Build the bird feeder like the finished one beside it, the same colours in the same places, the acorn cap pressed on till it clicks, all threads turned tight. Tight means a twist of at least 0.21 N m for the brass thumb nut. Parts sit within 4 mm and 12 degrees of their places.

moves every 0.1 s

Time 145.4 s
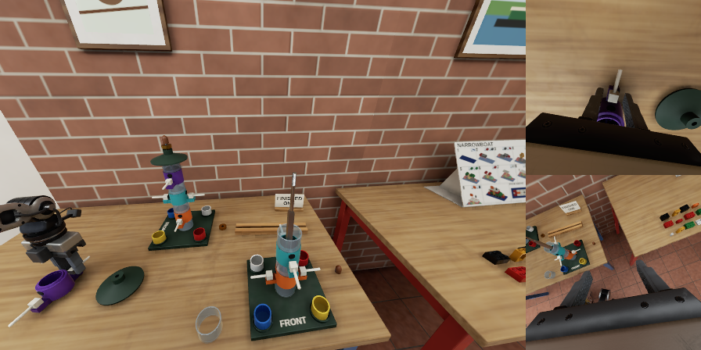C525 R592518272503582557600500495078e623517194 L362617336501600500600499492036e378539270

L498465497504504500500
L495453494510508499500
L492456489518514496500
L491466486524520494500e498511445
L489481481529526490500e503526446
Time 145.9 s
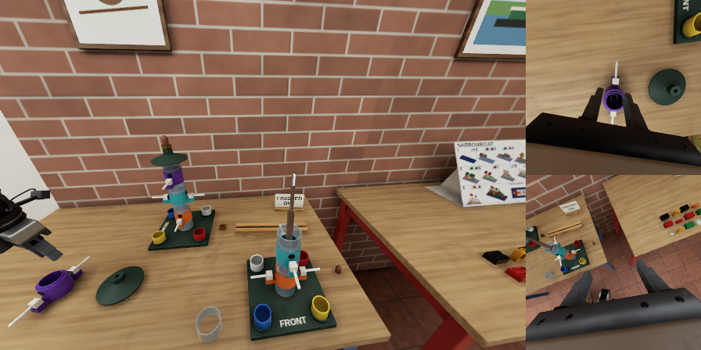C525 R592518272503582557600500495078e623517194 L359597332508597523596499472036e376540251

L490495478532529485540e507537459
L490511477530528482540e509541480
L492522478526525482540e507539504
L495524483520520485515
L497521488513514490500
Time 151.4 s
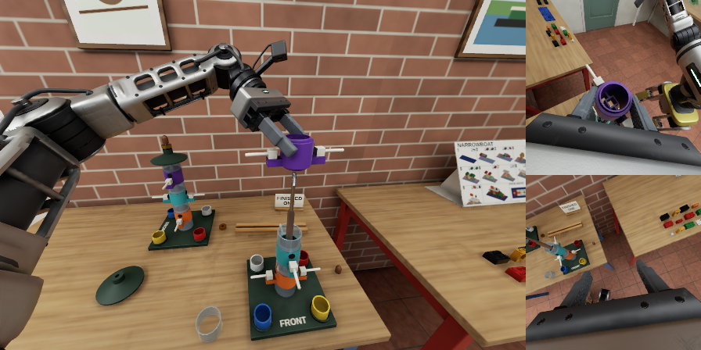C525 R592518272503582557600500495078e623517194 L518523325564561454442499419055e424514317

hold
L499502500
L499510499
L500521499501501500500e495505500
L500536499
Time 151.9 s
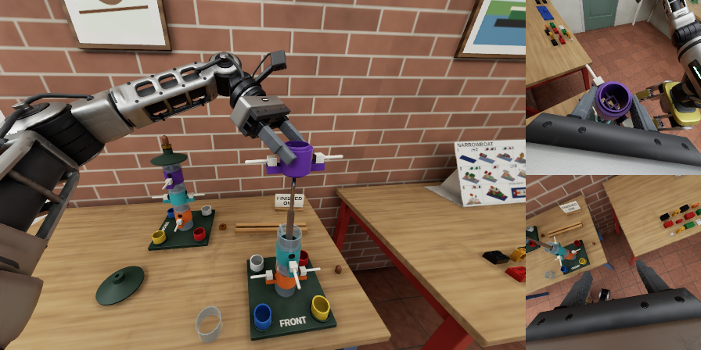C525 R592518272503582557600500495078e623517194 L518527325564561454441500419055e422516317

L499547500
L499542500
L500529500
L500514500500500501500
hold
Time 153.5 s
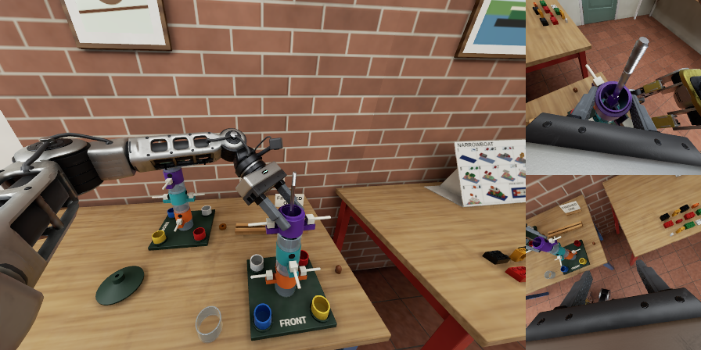C525 R592517272503582557600500495078e623517194 L518562325564561453441500419055e418529318

L500505500
hold
hold
L500501500500500500524
hold
hold
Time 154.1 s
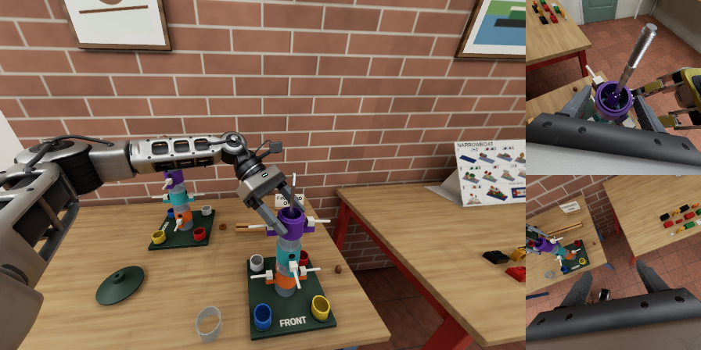C525 R592518272503582557600500495078e623517194 L518564325564561453441500419079e418529318

hold
L497497502
L492492506
L483485510
L473479513
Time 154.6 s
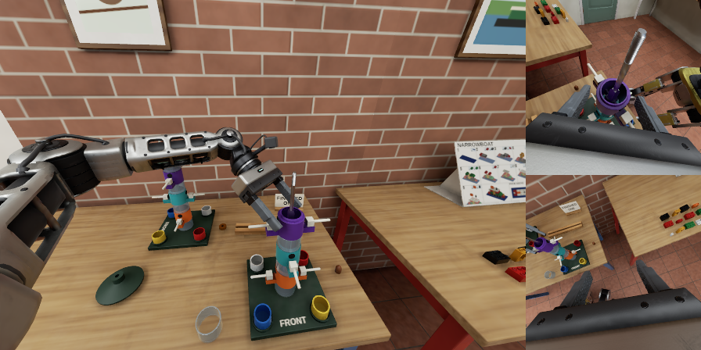C525 R592518272503582557600500495078e623517194 L514560327564561453441500419079e416529317

L466482510
L465492500500501500500
L464507490500502500500
L461524483500502500500
L460537481500502500503
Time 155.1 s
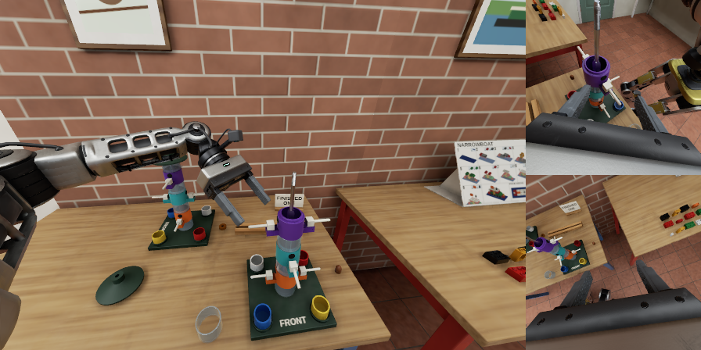C525 R592518272503582557600500495078e623517194 L495560326563561453440501420079e402532308

L461543481500502501500
L464546482499502501500
L466549483499502500500
L469552485500502500500
L471553486
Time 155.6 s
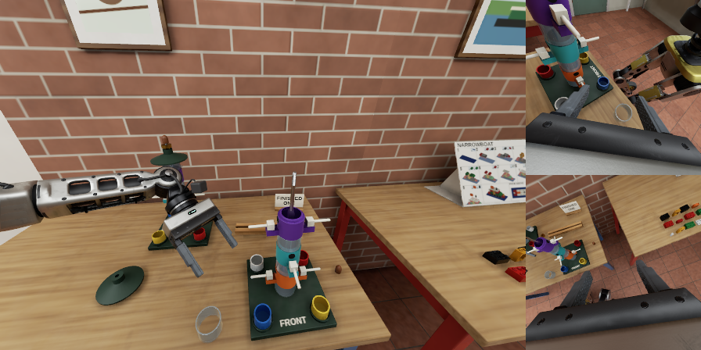C525 R592517272503582557600500495078e623517194 L475586316562561450437500422082e390539295

L473552487
L475551488500501500500
L480543490
L487530494500501501500
L493517497
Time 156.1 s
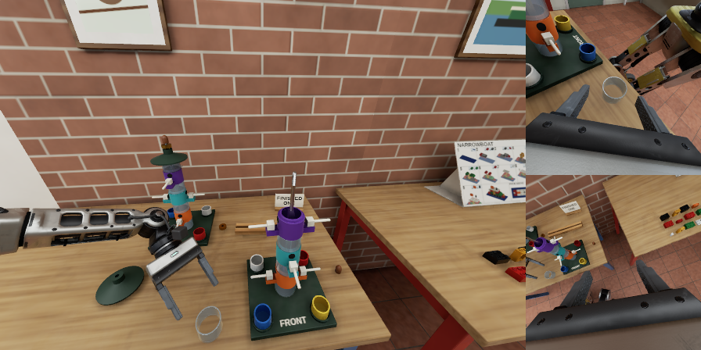C525 R592518272503582557600500495078e623517194 L464610310561561449436500423082e387542291

hold
hold
hold
hold
L504504497
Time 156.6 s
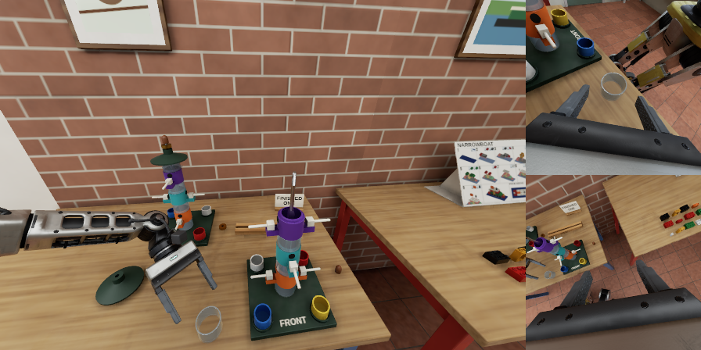C525 R592518272503582557600500495078e623517194 L463611310561561449436500423082e387542292

L509509494
L515516488
L519519485501500500500
L517517486
L512511491
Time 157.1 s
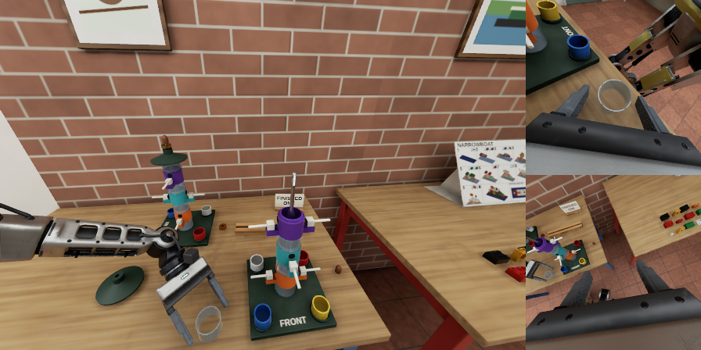C525 R592518272503582557600500495078e623517194 L471620304560562450436500423082e390545295

L506506495
L503503498500500500469
L501501499
hold
hold
L500499500
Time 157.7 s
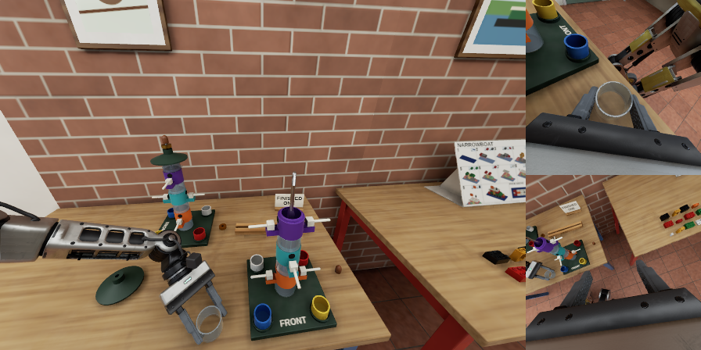C525 R592518272503582557600500495078e623517194 L472621303560562450436500423055e391545296

L500490500500500500496
L500478500
L502460501
L504444502
L509436504
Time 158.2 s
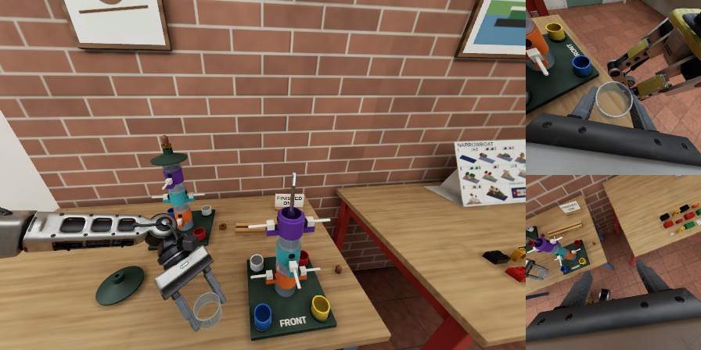C525 R592518272503582557600500495078e623517194 L473604303560562450436500423055e387541291

L514434506
L517434508
L520435509
L522435510
Re500500499 L523436511e517486524
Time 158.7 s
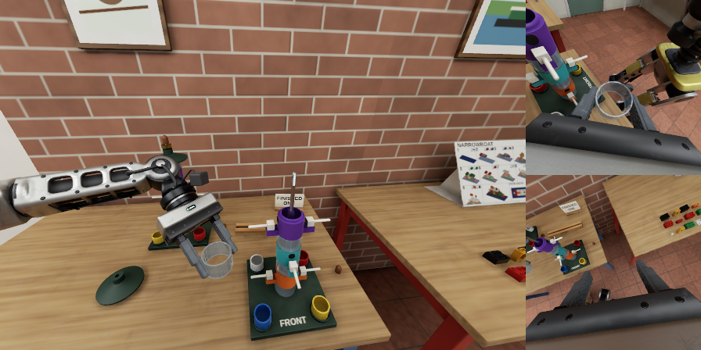C525 R592518272503582557600500495078e623517194 L481573307560562450436500423055e389538295

L525437512
L526437512
L528438513
L529440514e533476526
L531447514e536472523
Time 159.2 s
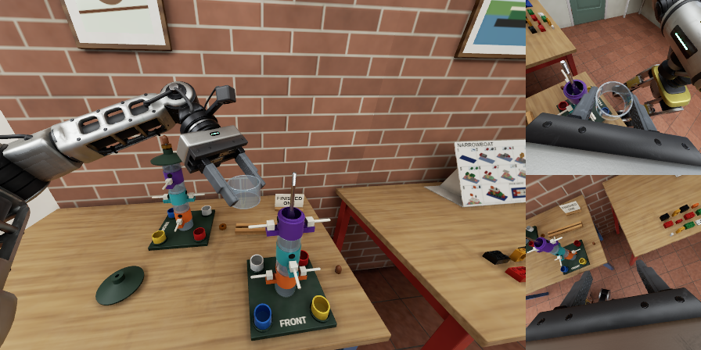C525 R592518272503582557600500495078e623517194 L496536314560562449436500424055e404527309

L533457515
L536476517
L538496518
L532517515
L523532512
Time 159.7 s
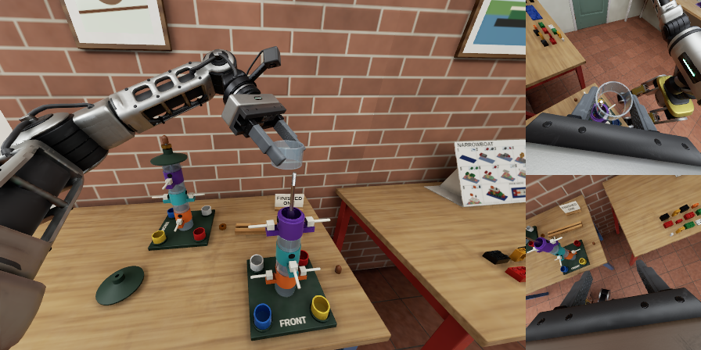C525 R592518272503582557600500495078e622517194 L515527323560562449435500424055e423520319

L512545507
L504552502
L500544500e493515500
L499529500
L500514500
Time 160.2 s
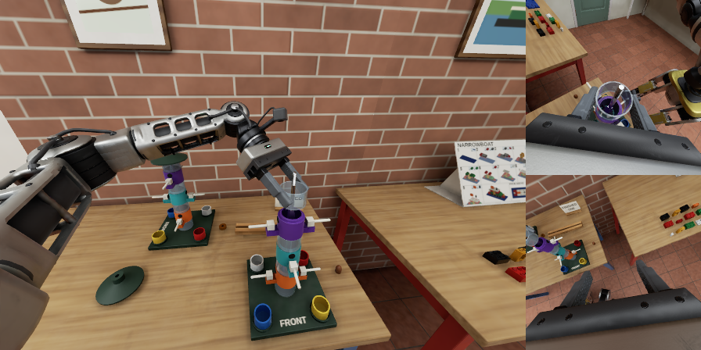C525 R592518272503582557600500495078e623517194 L518549324560562449436500423055e422528320

hold
hold
hold
L499506500
L499512500
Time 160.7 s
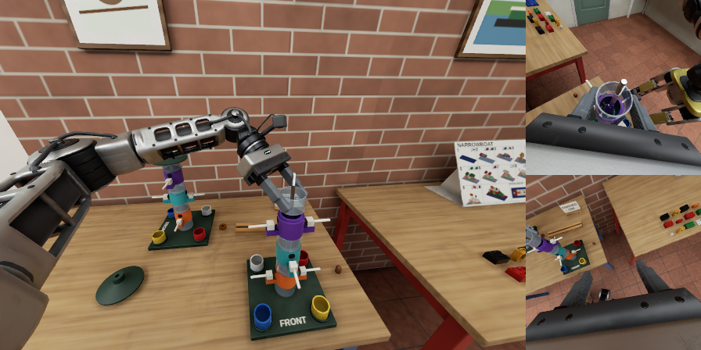C525 R592518272503582557600500495078e623517194 L518552324560562450436500423055e421529320

L499515500499500500500
L500512500
L500507499
hold
hold
hold
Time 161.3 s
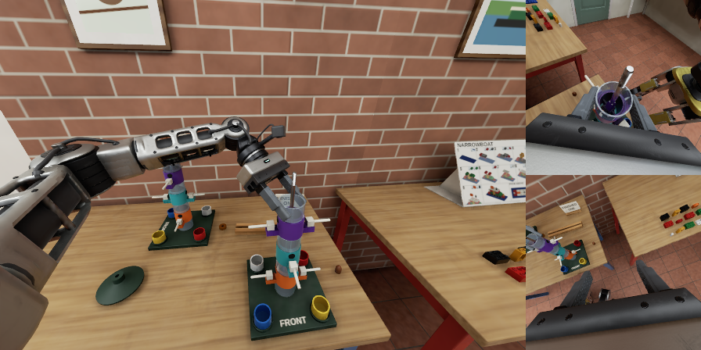C525 R592518272503582557600500495078e623517194 L518556324561561449436500423055e421531320

L500502500500500500523
hold
hold
hold
L497496502
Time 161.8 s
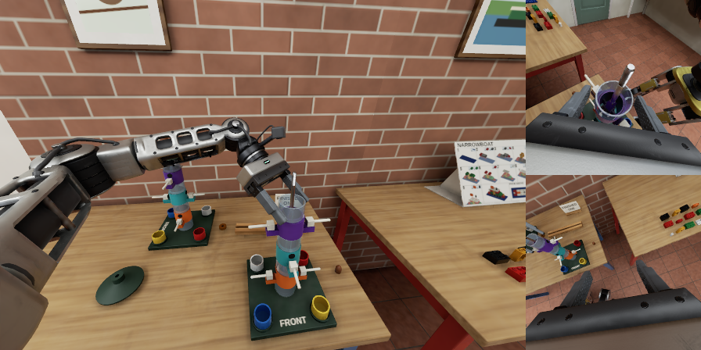C525 R592518272503582557600500495078e623517194 L518556324561561449436500423078e420531320

L492491507
L483486511
L473483514500500501500
L465489509501500502500
L459502499502501503500
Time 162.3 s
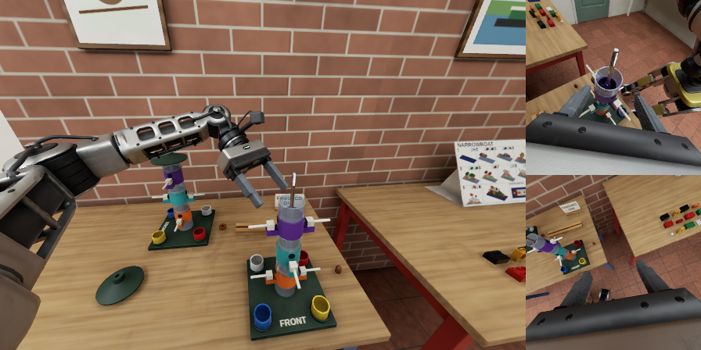C525 R592518272503582557600500495078e622517194 L504550329559563450436500423078e415530317

L453515489503501503500e463505477
L448524484503500504500e457506469
L446529484504500505472
L445531487504500505500
L444531490504501505500
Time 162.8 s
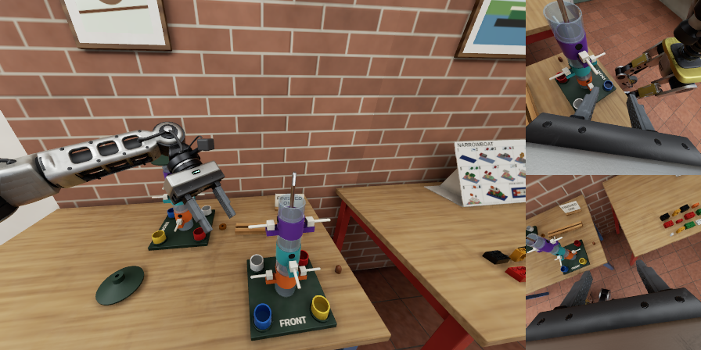C525 R592518272503582557600500495078e623517194 L476564322555571455436500423050e394534301

L443532493504501505500
L443533497504500506500
L443533500504500506500
L443532503504501506500
L443531505504500506500
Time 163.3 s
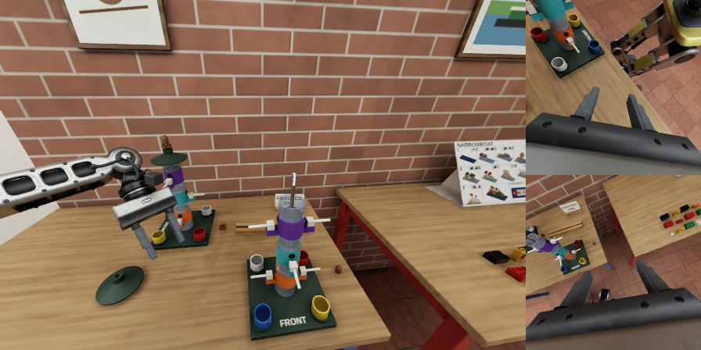C525 R592518272503582557600500495078e623517194 L445582322547579460435500424050e383538283

L443530507504500505500
L443530509504500505500
L443529512504500505500
L443528514504500505500e499502497
L443527515504501505500e501503502
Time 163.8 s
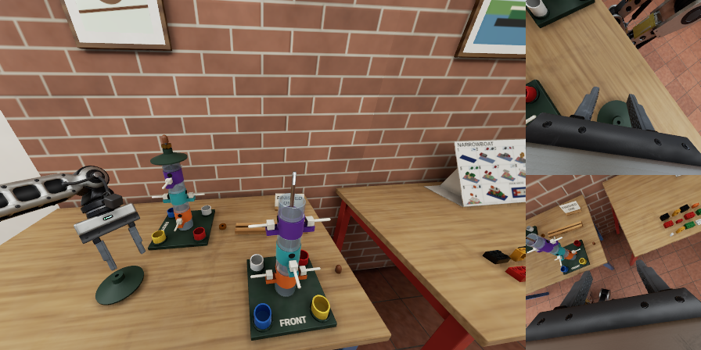C525 R592517272503582557600500495078e622516194 L414597327540585466436500423050e380537276

L446525516504501505500
L456520515503500504500
L469514511502500503500
L483508507
hold
